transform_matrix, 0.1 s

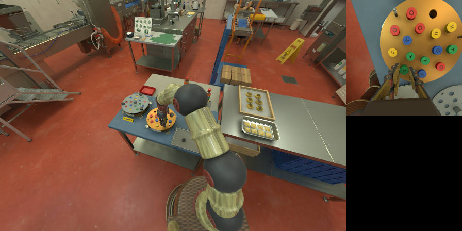R 612 254 944, 0 0 -100, 87 -50 0, 26. Camera 55 193 1764, 61 -2 -79, -2 -100 0
matrix: 0.501 0.866 0.001 0.612 0.866 -0.501 -0.003 0.254 -0.002 0.002 -1.000 0.944; gripper: 0.026

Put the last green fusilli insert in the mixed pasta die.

matrix: 0.501 0.866 0.009 0.611 0.866 -0.501 -0.004 0.254 0.001 0.009 -1.000 0.931; gripper: 0.036
